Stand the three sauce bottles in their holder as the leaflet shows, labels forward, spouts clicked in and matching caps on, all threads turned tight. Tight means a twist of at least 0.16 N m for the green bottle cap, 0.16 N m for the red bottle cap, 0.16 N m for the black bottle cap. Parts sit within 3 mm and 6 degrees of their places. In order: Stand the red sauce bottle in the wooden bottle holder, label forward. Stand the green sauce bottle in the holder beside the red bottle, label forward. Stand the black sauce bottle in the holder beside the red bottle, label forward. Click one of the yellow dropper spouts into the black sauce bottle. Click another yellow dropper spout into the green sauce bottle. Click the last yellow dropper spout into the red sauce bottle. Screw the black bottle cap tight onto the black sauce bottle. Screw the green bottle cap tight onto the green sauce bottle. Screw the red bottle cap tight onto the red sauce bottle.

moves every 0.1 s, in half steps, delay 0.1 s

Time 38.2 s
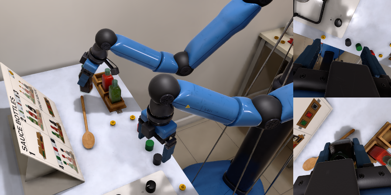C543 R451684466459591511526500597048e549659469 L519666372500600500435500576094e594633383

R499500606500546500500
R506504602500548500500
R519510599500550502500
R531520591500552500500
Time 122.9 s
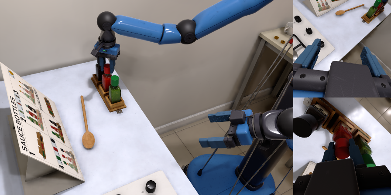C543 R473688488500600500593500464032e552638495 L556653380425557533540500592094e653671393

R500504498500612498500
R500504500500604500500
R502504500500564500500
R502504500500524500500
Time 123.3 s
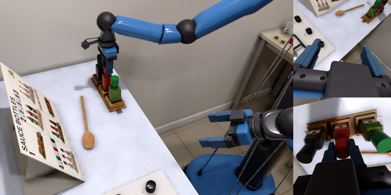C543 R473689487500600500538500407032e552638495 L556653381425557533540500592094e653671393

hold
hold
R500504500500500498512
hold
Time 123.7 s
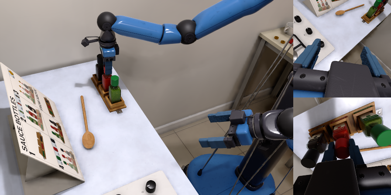C543 R473689487500600500528500404032e552638495 L556653380425557533540500592094e653671393

R502504500500500500500
hold
hold
hold
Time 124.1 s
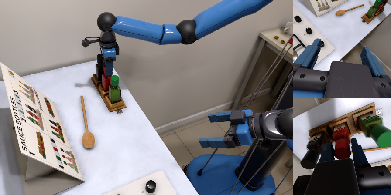C543 R473689487500600500528500404044e552639495 L556653380425557533540500592094e653671393

R500498498500492500500
R500496500500452500500
R500494500500408500500
R500496502500390500500
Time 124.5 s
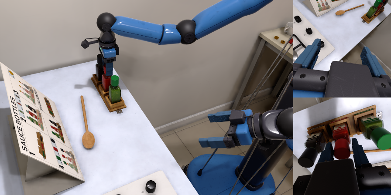C543 R473689487500600500543500410044e552638495 L556653380425557533540500592094e653671393

R500500500500386500500
R500500500500386500500
R500500500498386500500
R502500500498386500500
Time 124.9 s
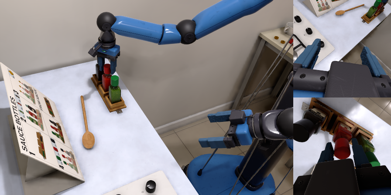C543 R473689487500600500596500472044e552638495 L556653380425557533540500592094e653671393

R502498500500386500500
R500498500500386500500
R500500500500386500500
R500500500500386500500
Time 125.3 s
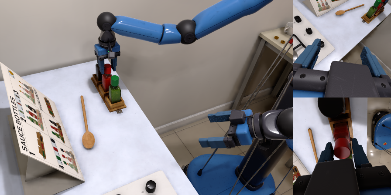C543 R473689487500600500583500556044e552638495 L556653380425557533540500592094e653671393

R500500500500386500500
R500498500500386500500
R502498500500386500500
R500498500500386500500
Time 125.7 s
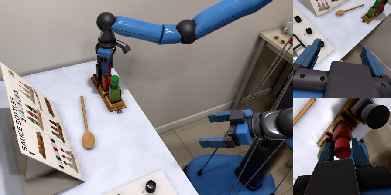C543 R473689487500600500511500599044e552638495 L556653380425557533540500592094e653671393

R500500500500386500500
R500500500500386500500
R502500500500386500500
R502500500500386500500
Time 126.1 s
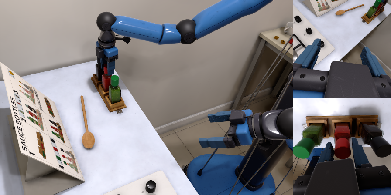C543 R473689487500600500431500573044e552638495 L556653380425557533540500592094e653671393

R500500500500394500460
R500498502500434500460
R500498502500476500460
hold
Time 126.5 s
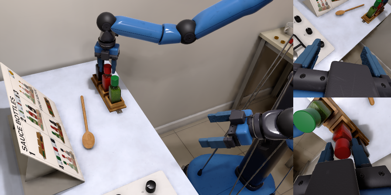C543 R473689487500600500400500510044e552638495 L556653380425557533540500592094e653671393

hold
R500500500500502500467
hold
hold
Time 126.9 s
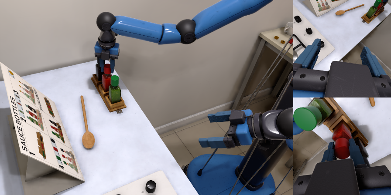C543 R473689488501600500400501508032e552638495 L556653380425557533540500592094e653671393

hold
hold
R500500500500544500500
R500502500500590500500
R500502500500606500500
